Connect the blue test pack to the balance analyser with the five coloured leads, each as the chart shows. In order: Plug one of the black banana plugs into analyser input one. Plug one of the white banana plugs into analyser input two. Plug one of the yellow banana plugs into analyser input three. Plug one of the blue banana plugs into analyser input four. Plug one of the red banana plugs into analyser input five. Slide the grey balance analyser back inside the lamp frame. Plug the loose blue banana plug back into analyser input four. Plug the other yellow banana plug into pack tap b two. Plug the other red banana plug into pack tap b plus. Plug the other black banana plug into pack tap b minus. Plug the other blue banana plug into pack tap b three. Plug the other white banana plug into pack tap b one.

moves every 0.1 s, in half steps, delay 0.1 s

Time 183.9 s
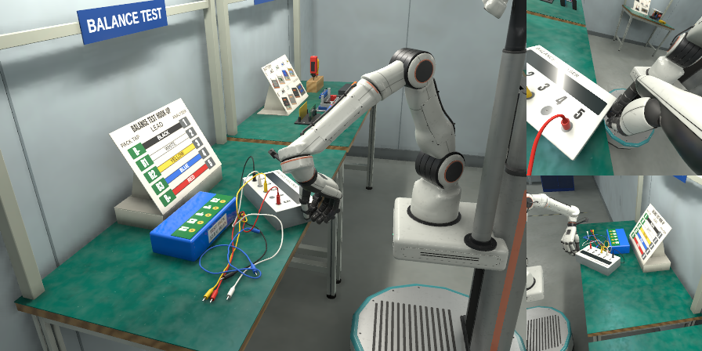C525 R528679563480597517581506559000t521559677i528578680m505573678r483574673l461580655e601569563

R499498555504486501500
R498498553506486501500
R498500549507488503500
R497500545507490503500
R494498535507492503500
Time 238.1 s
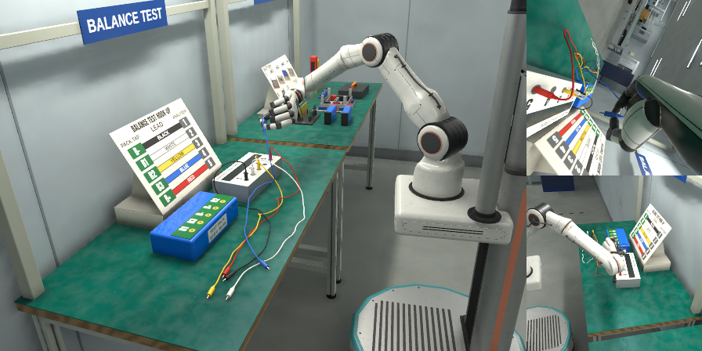C525 R493633650409523466535500406000t523553654i526579657m509564589r485562579l469560572e594567629

hold
hold
hold
hold
R501498496
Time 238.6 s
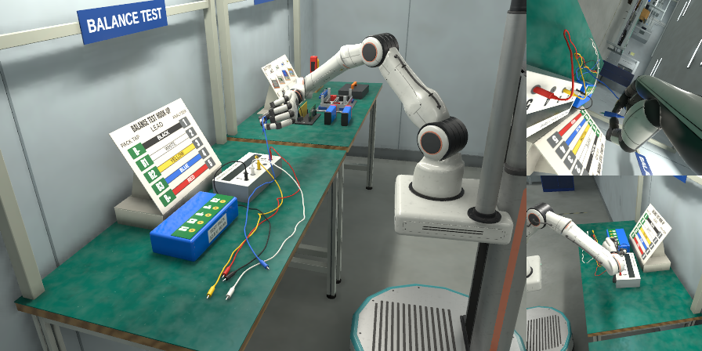C525 R493633650409523466535500406000t523552654i526579657m509564588r485562579l469560572e594567629

hold
R501498496
hold
hold
hold
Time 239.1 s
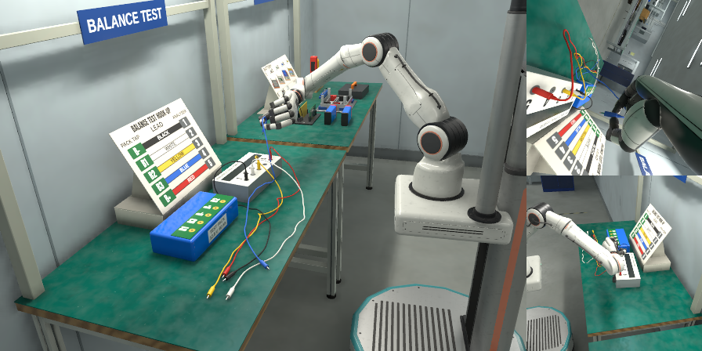C525 R492633649409523466535500406000t523552654i526579657m509564588r485562579l469560572e594567628

R498516498499498492500
R493536497497496484500
R489552498496496476500
R489560498496496472500
R489564498496496472500
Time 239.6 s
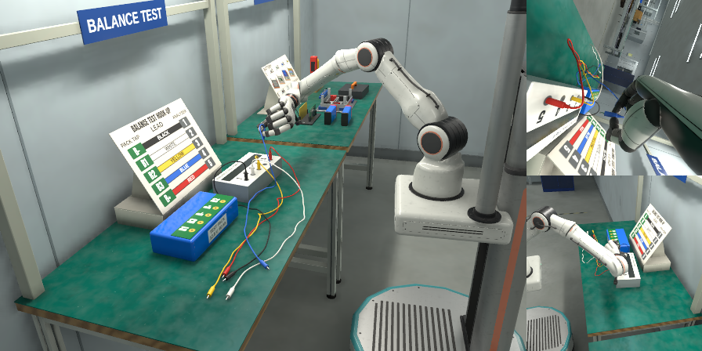C525 R491644649415536462537491408000t524552654i526579657m509564588r485562579l469560572e589574631

R491564497496496476500
R496556499498498488500t502508497i502493496m500500501
R500554498501500496500t501507498
R502540498i501493496
R504528497t502509497i501492496
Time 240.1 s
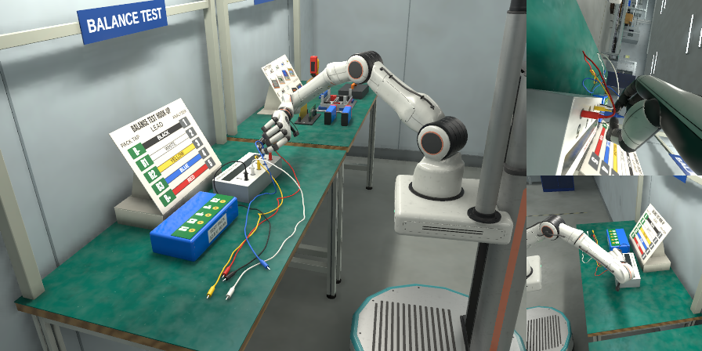C525 R489660649420545459538485409000t523552654i527579656m509564589r485562579l469560572e584583635

R504514499t502510495i501491495
Rt502507497i501494497
hold
Rt502506498
hold
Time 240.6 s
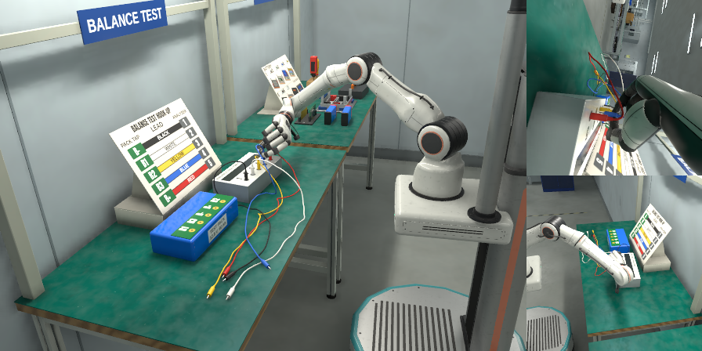C525 R489662649420545460538485409000t523553654i526579656m509564589r485562579l469560572e583583636

hold
R500502498
R500506498
R502506498
R502504500
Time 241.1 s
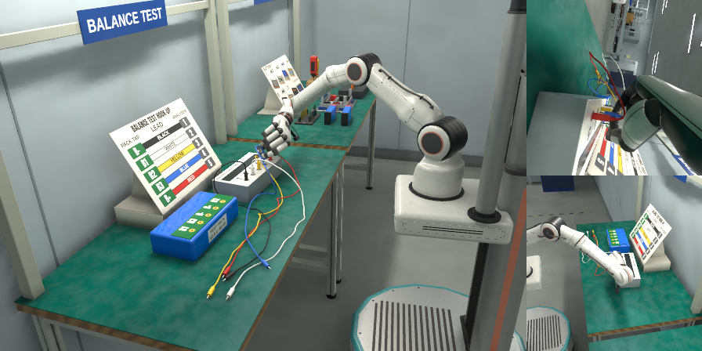C525 R489663649420545460538485409000t524553654i526579656m509564589r485562579l469560572e583584636

R502504500
R502506500
Rt501507497
R502504498t502509496i502492496
Rt502510496i502490495
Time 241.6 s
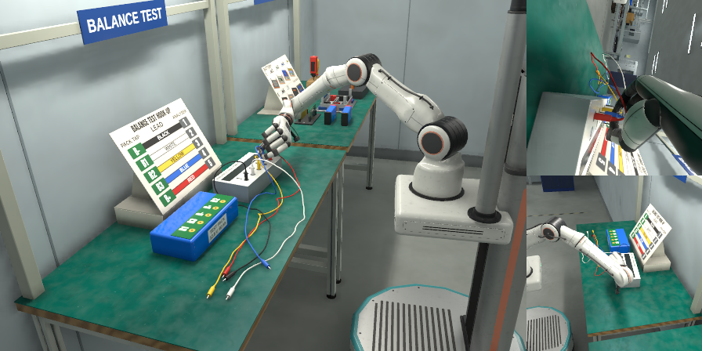C525 R489664649420545460538486409000t523553654i526579656m509564589r485562579l469560572e583584636

Rt503511495i502489494
Rt503512495i502488494
Rt503514494i503486493
hold
Rt503513494
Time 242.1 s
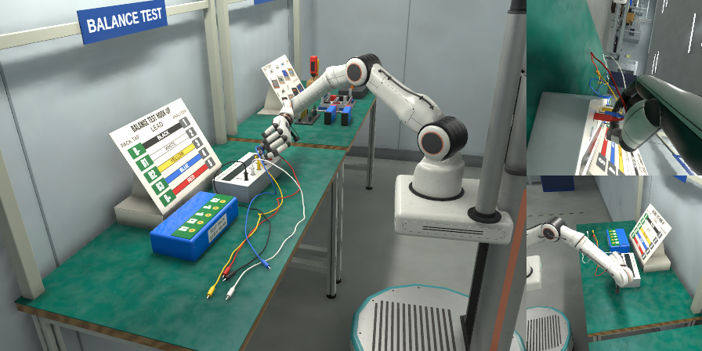C525 R489664649420545460538485409000t523554653i527579656m509564589r485562579l469560572e583584636

hold
R502500498
R502496500
R504496501
hold
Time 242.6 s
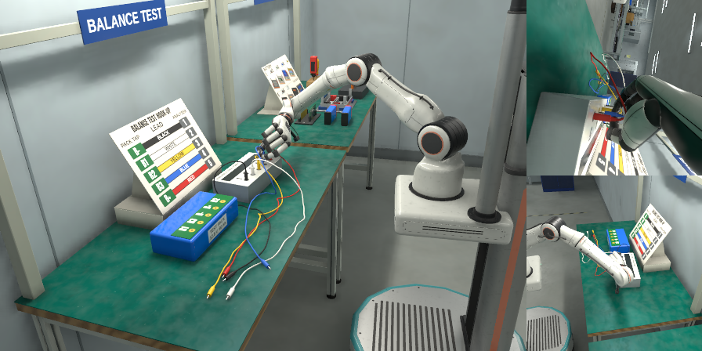C525 R489664649420545460538485409000t523554653i528579656m509564589r485562579l469560572e583584636

R504500501t502509496i500490495
R502502500t502505498i499494497m500500499
R502504500
R502506498
R502506498t503507497i502493496
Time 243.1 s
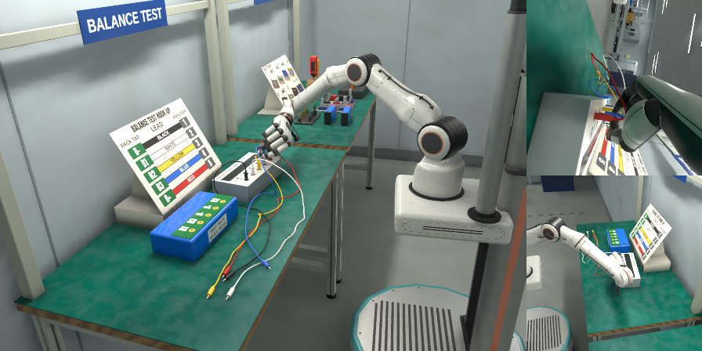C525 R490664649420545460538486409000t523553654i526579656m509564588r485562579l469560572e583585636

Rt503509497i502491496m500500501
Rt503510496i502490495
Rt504511495i502488494
Rt504513495i502487493
Rt504513495i502486493
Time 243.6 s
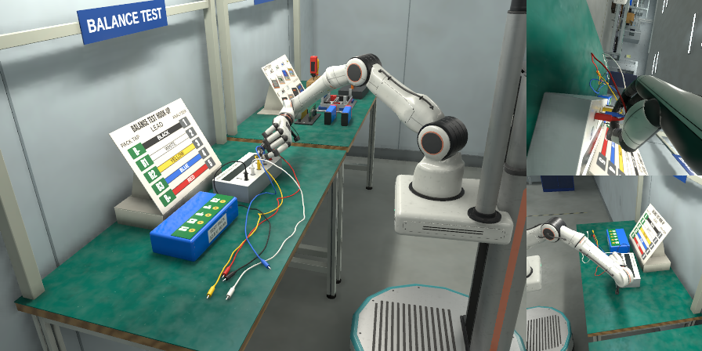C525 R490664649420545460538486409000t523554653i526579656m509564589r485562579l469560572e583585636

hold
hold
R501498496
R501492496
R499490494504500489500
R497490494507500481500t503509496i502490495m500500499
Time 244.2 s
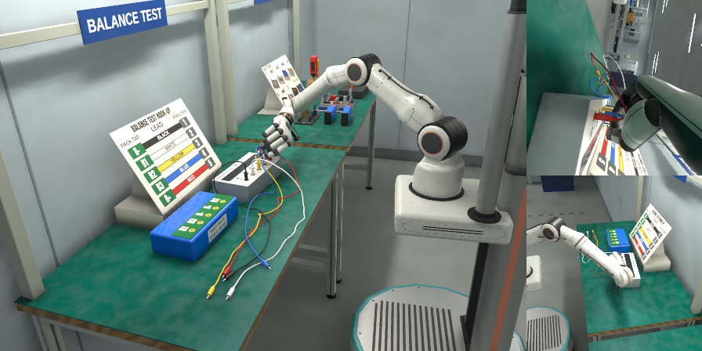C525 R490664649421546460538485409000t523554653i526579656m509564589r485562579l469560572e583583635

R497492494506500485500t503507497i502492496
Rt502505498i501494497
hold
hold
Rm500500501
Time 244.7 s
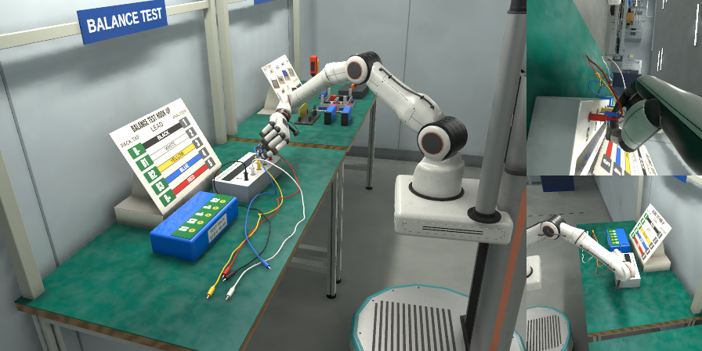C525 R489663649425554462536485408000t524553654i526579656m509564588r485562579l469560572e583582634

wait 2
R502498502
R503498506
R503500504
hold
R502502498
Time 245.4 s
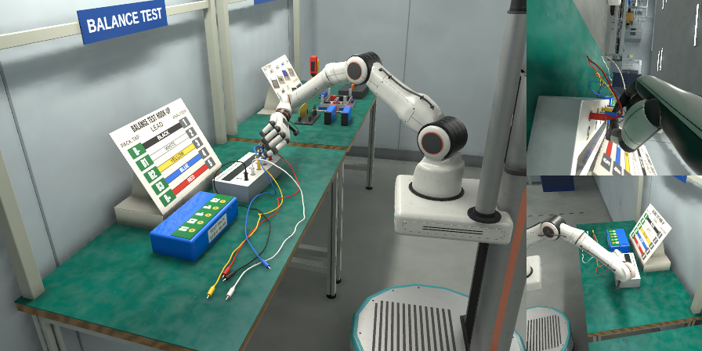C525 R490663649425554462536485408000t524553654i526579656m509564589r485562579l469560572e583583635

R502504498
R502506498
R500504498
hold
Rt501505499
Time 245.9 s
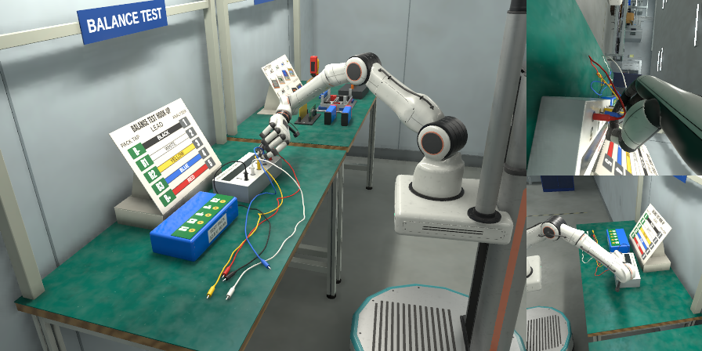C525 R489665649425554462536485408000t525556652i527575655m509564589r485562579l469560572e582584635

Ri501496499
hold
Rt501504499
Ri500495498
hold
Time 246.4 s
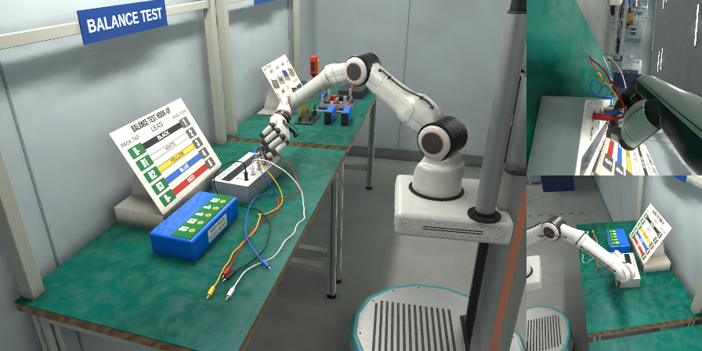C525 R489665649425554462536485408000t525557653i527575655m509564589r485562579l469560572e582583635

Ri501495498
Rt500505498
R502500498
R499500496
R497500494
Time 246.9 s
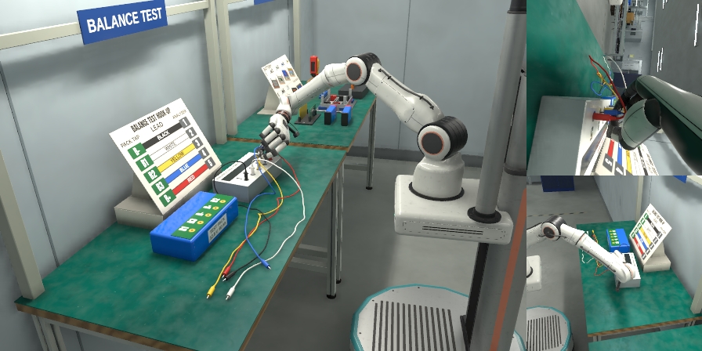C525 R489665649425554462536485408000t524558653i527574656m509564589r485562579l469560572e582584635

R495500495
R495500495
R497500494t501506498i501494497
R497500494t501507497i501493496
R499500496t501509496i501491495
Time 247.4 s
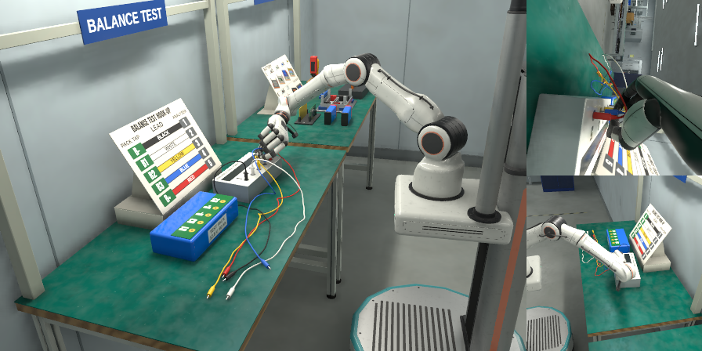C525 R488665648425554462536485408000t524558653i527574656m509564589r485562579l469560572e582584634

Rt502510495i502489494
Rt502512494i502488493
Rt502513494i502487493
Rt502512494i502488493l500500501
Rt501505497i500496496m500499505r500499502l501499502
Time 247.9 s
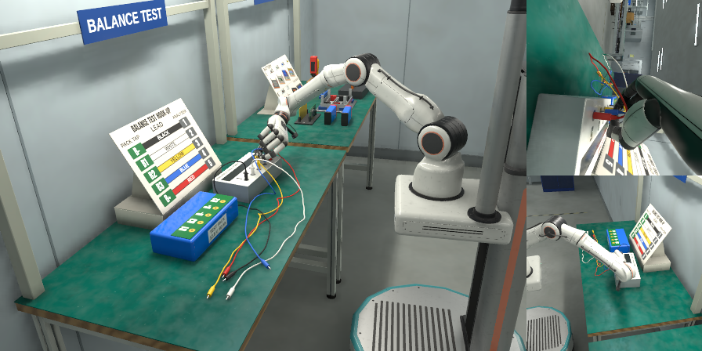C525 R488665648425554462536485408000t525559653i530573656m509564589r485562579l468560572e582584634

Rt500493500i496508499m500499508r500498506l501497507
Rt500486502i498514501m499500510r501496512l502496510
Rt500487502m499499507l501498506
Rm499500506r500499506
Rm500500507r500500503l500500503
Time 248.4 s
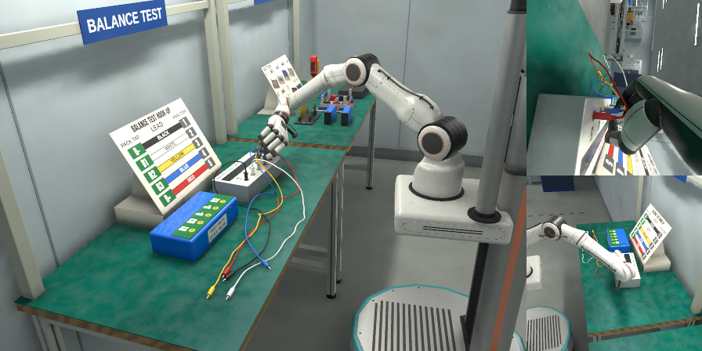C525 R488665648425554462536485408008t524546655i525588657m509562600r486557591l469556581e582584634

Rm500500508l500500502
Rm500500508l501500503
Rm500500506r500500501
hold
hold
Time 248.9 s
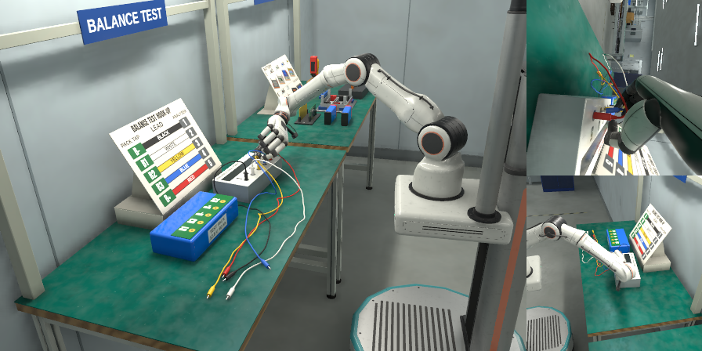C525 R488666648425554462536485408009t524545655i525589657m509562610r486557594l470556584e581584634

Ri500499499m500500501
R504498499m500499500
R506498501m500499499
R511498502m499500498
R515498504i500498499m499500498
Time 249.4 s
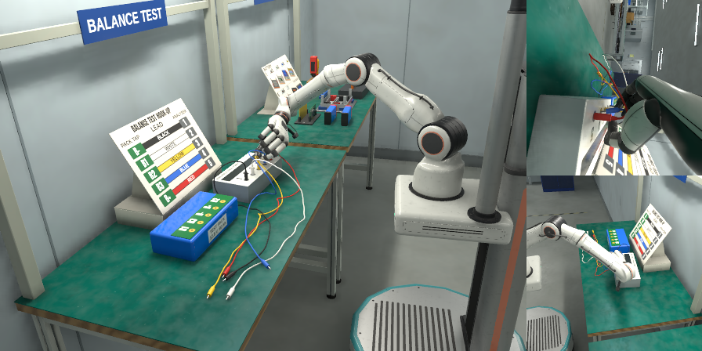C525 R489665648425554462536485408009t524545655i525589657m509561610r486557594l470556584e582583634

R517500505m500500497
R517500505m500501497
R517502503m500501497
R512502502m500501498
R506500501m500501499
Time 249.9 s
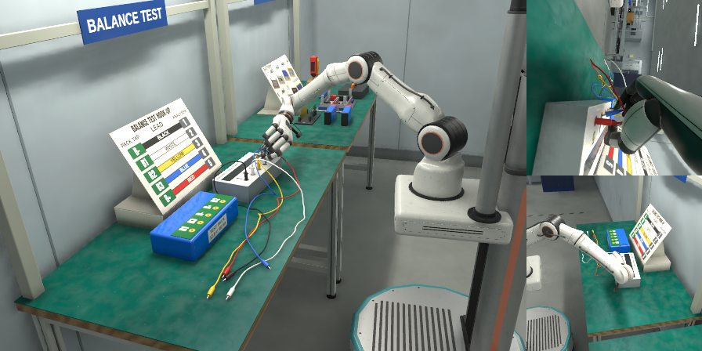C525 R493666650425554462536485408009t524545655i525588656m509562605r486557594l470556584e584582635

hold
hold
Rt500502500m500500501
Rt500505500i500499500m500499501
Ri500500501
Rt500504500i500501500
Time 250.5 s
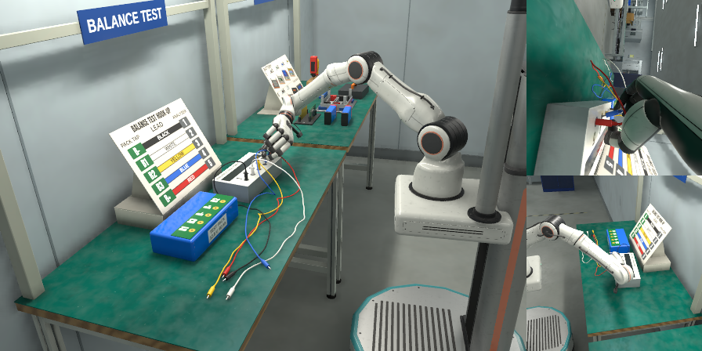C525 R493666650425554462536485408006t524548655i525588657m509562605r486557594l470556584e584582635

Rt500503500i500500499m500500501
hold
Rt500502500
Rt500502500
Rt500502500
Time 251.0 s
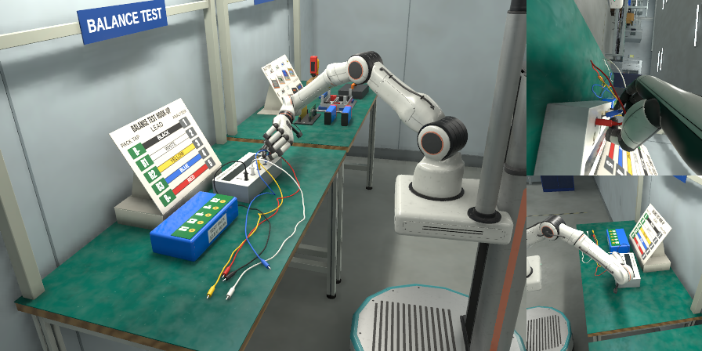C525 R493666650425554462536485408003t524552655i525589656m509562605r486557594l470556584e584582635

Rt500502500
Rt500503500
hold
Rt500502500
Rt500502500
Rt500502500
Rt500503500
Rt500503500
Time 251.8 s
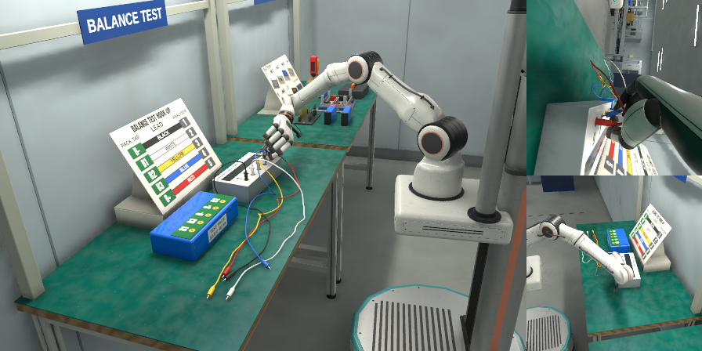C525 R493666650425554462536485408000t524557655i525589656m509562605r486557594l470556584e584582635

Rt500500499i500498500
Rt501503497i501494498m500500497r500500497l500500498
Rt501507495i501490496m500499495r500500496l500500496
Rt502509495i502490495r500500496l501501496
Rm500500495r500500496l501501496
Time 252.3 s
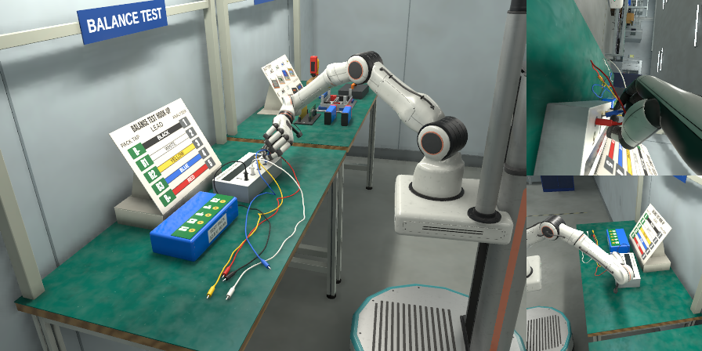C525 R493666650425554462536485408000t524558654i525585655m509562601r486557590l470556581e584582635

Ri501493497m500500496r500500496l501501497
Rm500500496r500500496l500501497
Rm500500496r500501496l500501497
Rm500500496r499501496l500501497
Rt501507497i501494498m500500496r499501496l500501497
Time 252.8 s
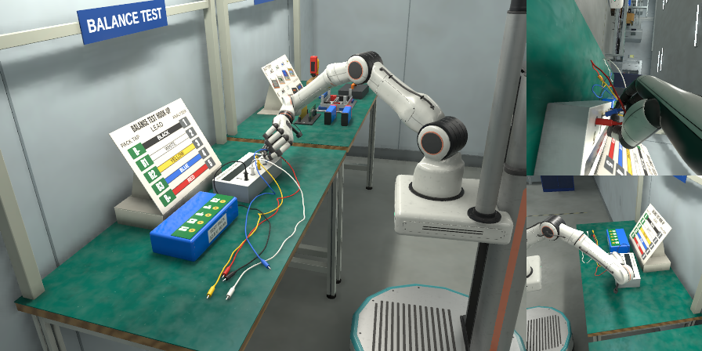C525 R493666650425554462536485408000t525561652i526582654m509562594r486558584l470558576e584582635

R500496498m500500496r500501496l500501497
R498496498m500501497r500501497
R494496499t501502500i500499500m500501497r500502498l500501498
R494498499t500501501i500500501m500502498
R491498497t499494504i499501503m500499515r500498513l501496512
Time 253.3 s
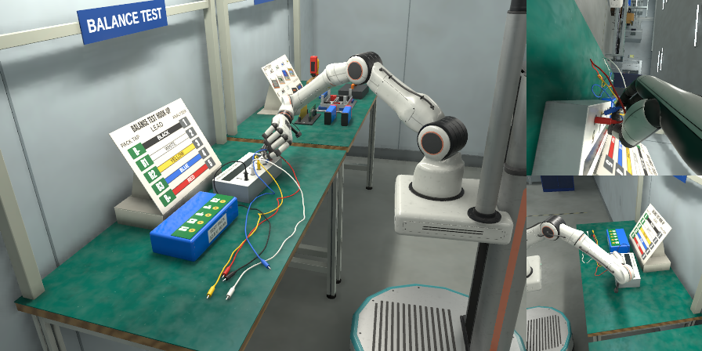C525 R491665650425554462536485408000t525564652i526581655m509564589r486560580l469560572e583583635

R491498497i500498502m500498517r500497514
R491498497i500496501
Rt500498500i500495500
Ri501495500
Ri501495500
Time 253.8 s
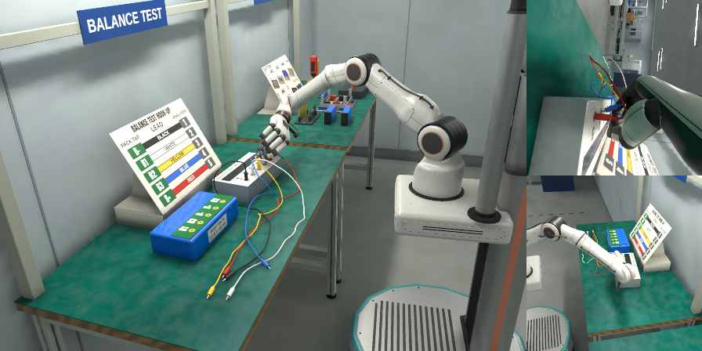C525 R489665650425554462536485408000t524558655i526577657m509561605r486557594l470555584e582584635

Ri501495499
Ri501494499
Rt501504498i500496497m499500499r500500499
Rt501508496i501493495m500500496r500500496l501501497
Rt502512494i502490493m500499495l501501496
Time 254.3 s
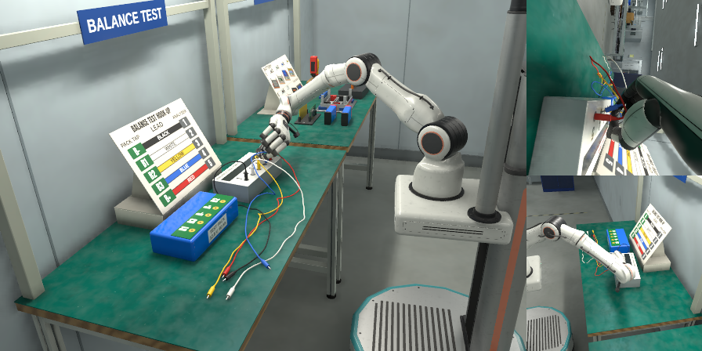C525 R490665650425554462536485408000t524557654i527574657m509562604r486557592l470555584e582584635

Rm500500495r500500496
Rm500500495r500500496l501501496
Rm500500496r500500496
Rm500500496r500501496l500501497
Rm500500496r500501496l500501497
